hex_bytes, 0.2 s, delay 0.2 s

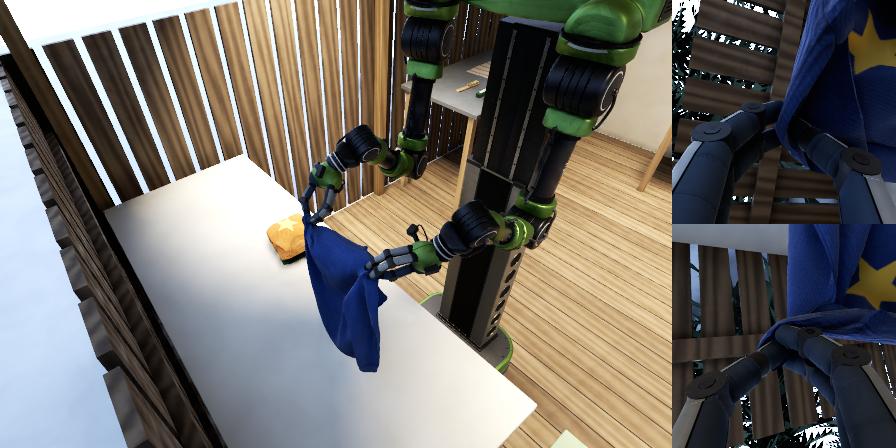R -102 685 801, -37 59 -72, 87 -7 -50, 0, tips 0 -5 145, 12 2 147, -12 6 147. L 46 674 600, -97 16 -19, 12 97 20, 0, tips 0 6 146, 12 -6 148, -12 -5 147. Base. Camera 1134, -4 66 75, 100 5 0

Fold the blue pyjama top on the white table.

81E7FE8197F97B0998FFF8008008008008008008008008008207AC81A8377D0806FFF800800800800800800800800800800800800
